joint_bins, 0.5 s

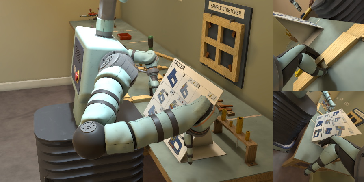R joints -41 61 51 126 144 -101 -34, 221 -421 141, 0 0 -100, 34 94 -1, 81, tips 13 -10 103, 18 89 104, 3 90 105. L joints 13 70 -19 114 121 -79 -42, 356 290 15, -1 1 -100, -1 100 1, 35, tips 12 -13 105, 17 -60 105, 3 -60 105. Torso joints 211. Base. Camera -181 -1213 693, 26 89 -37, 96 -28 0

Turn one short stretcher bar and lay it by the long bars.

128 128 128 128 128 128 128 255 128 128 128 128 128 128 128 128 128 128 128 128 128 128 128 128 131 127 148 131 128 117 130 128 119 130 128 128 128 128
